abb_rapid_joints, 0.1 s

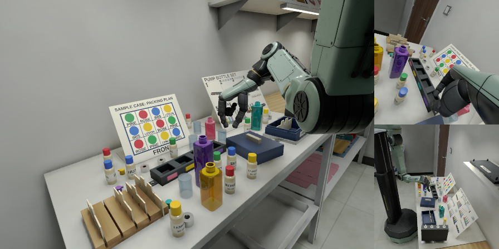R joints 24 0 109 43 -103 -71, 465 -14 135, 0 9 -100, 49 87 8, 2, tips 20 41 148, 21 72 150, 8 52 90, -13 48 80. Torso joints 786. Base. Camera -135 324 378, 91 -26 -33, -30 -95 -7
MoveAbsJ [23.8,0.3,109.4,42.9,-103.0,-70.7], vmax, fine, tool0;
g_MoveTo 2.1;
Set_thumb [19.5,41.0,148.3];
Set_index [21.1,72.3,150.2];
Set_middle [8.1,52.1,89.9];
Set_ring [-13.5,48.0,79.6];
Set_torso [785.8];
Set_base [0.0,0.0,0.0];

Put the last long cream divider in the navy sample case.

MoveAbsJ [17.1,-1.6,111.5,43.5,-103.2,-69.9], vmax, fine, tool0;
g_MoveTo 2.9;
Set_thumb [19.5,40.8,148.4];
Set_index [21.0,72.7,150.2];
Set_ring [-13.5,47.9,79.7];
